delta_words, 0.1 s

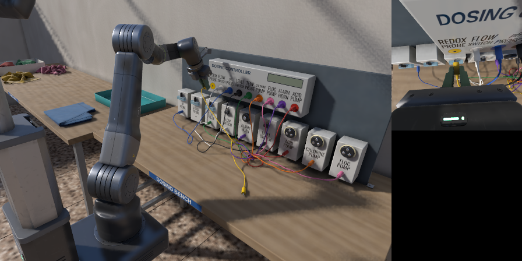R 55 352 1249, 36 86 36, 71 0 -70, 13. Base. Camera 615, 1 43 90, 100 -1 0

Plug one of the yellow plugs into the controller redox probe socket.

R right 8 away 9 close 13
